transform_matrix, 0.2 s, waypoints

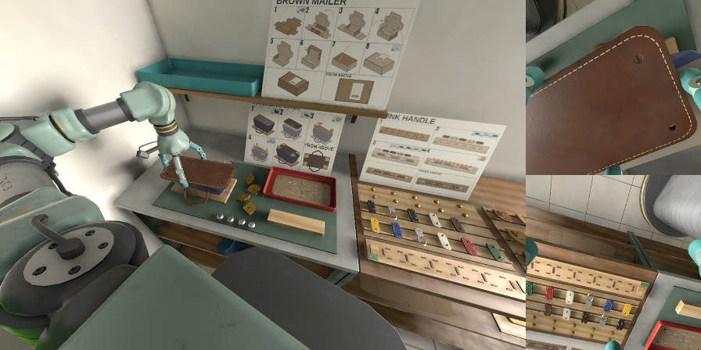R 329 -348 1117, 0 0 -100, 0 100 0, 142, tips 0 -82 147, 71 41 147, -71 41 147. L 337 502 974, 0 0 -100, -30 95 0, 134, tips 0 73 148, 66 -38 147, -65 -38 147. Base. Camera 93 41 1402, 60 35 -72, 50 -86 0
right matrix: -1.000 0.000 0.002 0.329 0.000 1.000 -0.001 -0.348 -0.002 -0.001 -1.000 1.117; gripper: 0.142; thumb: 0.000 -0.082 0.147; index: 0.071 0.041 0.147; middle: -0.071 0.041 0.147
left matrix: -0.954 -0.298 -0.001 0.337 -0.298 0.954 -0.001 0.502 0.002 -0.001 -1.000 0.974; gripper: 0.134; thumb: 0.000 0.073 0.148; index: 0.066 -0.038 0.147; middle: -0.065 -0.038 0.147
base: 0.000 0.000 0.000

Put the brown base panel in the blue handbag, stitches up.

right matrix: -1.000 0.000 0.001 0.329 0.000 1.000 0.000 -0.348 -0.001 0.000 -1.000 1.117
left matrix: -0.964 -0.265 -0.002 0.326 -0.265 0.964 -0.002 0.535 0.003 -0.001 -1.000 0.973; gripper: 0.118; thumb: -0.001 0.072 0.148; index: 0.052 -0.034 0.150; middle: -0.052 -0.036 0.149
